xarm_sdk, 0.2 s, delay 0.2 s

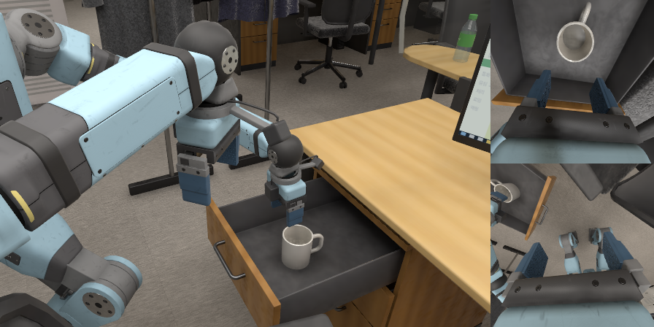R 588 48 977, 0 0 -100, 0 -100 0, 94. L 635 354 683, 5 6 -100, 70 -71 0, 67. Camera 789 -377 1297, -28 79 -54, 94 34 0
right.set_servo_cartesian([588.0, 47.6, 977.2, -180.0, 0.0, -0.1])
right.set_gripper_position(850)
left.set_servo_cartesian([635.3, 353.8, 683.2, -179.9, -4.5, 44.7])
left.set_gripper_position(601)

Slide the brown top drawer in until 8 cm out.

right.set_servo_cartesian([588.1, 47.7, 977.3, -180.0, 0.0, -0.1])
left.set_servo_cartesian([565.7, 286.4, 689.8, -180.1, -14.0, 44.8])
left.set_gripper_position(284)
